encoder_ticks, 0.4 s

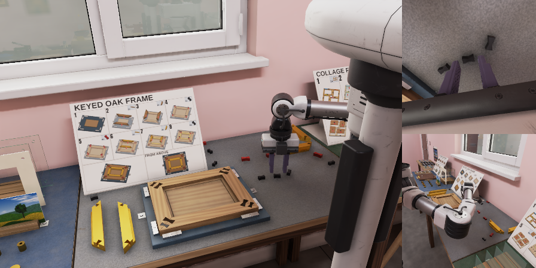R joints 65 81 -93 127 -99 93 82, 623 -6 35, 0 0 -100, -35 -94 0, 32. Torso joints 625. Base. Camera -177 466 613, 87 -23 -44, -28 -96 -5
2787,2971,986,3489,923,3102,2981,32,625,0,0,2048

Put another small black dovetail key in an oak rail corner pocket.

2783,2965,961,3487,898,3091,2976,32,625,0,0,2048
